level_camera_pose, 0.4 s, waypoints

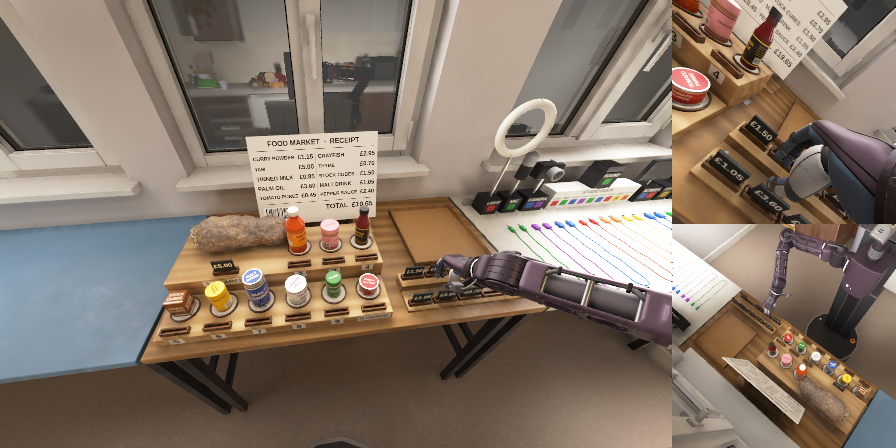R 286 503 357, -2 100 7, -12 -7 99, 21, tips 13 23 105, 20 56 105, 5 56 105, -8 34 55, -18 33 50. Base. Head -8 40. Camera 612, 0 65 76, 100 0 0
R571626339498600507488493599021t500500500i500500500m500500500r500500500l500500500 B500500500 E500500

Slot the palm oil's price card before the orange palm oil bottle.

R580631339499600507487493599021i501500500r500500499
